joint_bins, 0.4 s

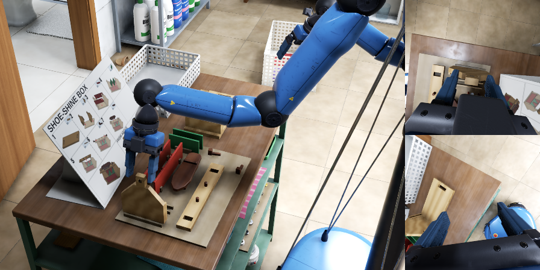R joints -5 -18 134 0 -91 -136, 398 -186 201, 42 4 -91, -56 -78 -29, 94. L joints 36 23 83 -18 -98 63, 464 575 179, -7 33 -94, 98 21 0, 54. Torso joints 831. Base. Camera -273 1386 1152, 44 -66 -61, -83 -56 1

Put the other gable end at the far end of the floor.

128 128 128 128 128 128 255 128 128 123 128 133 130 37 128 128 128 128
